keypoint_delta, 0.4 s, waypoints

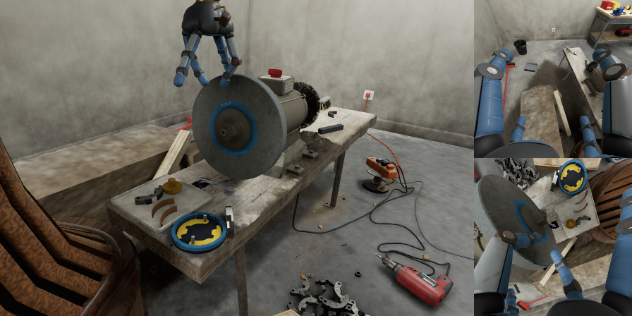R -75 138 772, -2 100 0, -94 -2 34, 31, tips 0 -44 179, 146 0 157, 0 6 179, -145 0 158. L -610 -255 1175, 68 50 54, 70 -66 -27, 195, tips 0 110 179, 110 0 179, 0 -110 179, -110 0 179. Base. Camera 470, 1 43 90, 100 -2 0

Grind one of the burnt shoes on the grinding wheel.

R500500500492500503508500497t500510500i500500500m500500499r500500500 L500500500500500500500500500 B500500500
